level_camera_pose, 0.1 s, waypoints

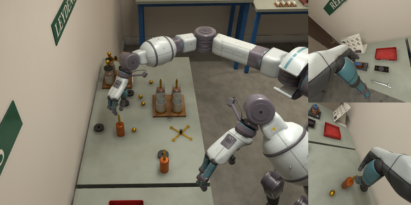R -193 1066 1191, -4 100 -6, -59 -8 -81, 10, tips 21 36 153, 23 80 155, 9 54 93. L 193 842 637, 0 100 0, 79 0 62, 119, tips 22 14 152, 30 -130 154, 6 -130 154. Base. Camera 1243, -1 65 76, 100 1 0
R452767548496600494441492419010t500500500i500500500m500500500 L548710409500600500579500562119t500500500i500500500m500500500 B500500500

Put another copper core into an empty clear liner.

R451772548495600494441492419011t500499500i500501500 B500501500
